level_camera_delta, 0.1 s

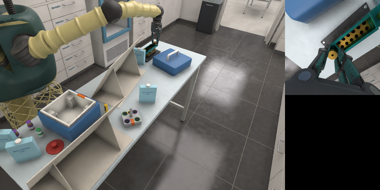R 130 675 1419, 0 100 1, -100 0 1, 24. Base. Camera 1589, 3 67 75, 100 -4 0

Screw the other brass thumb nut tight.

R501499501500552500476 B500500500
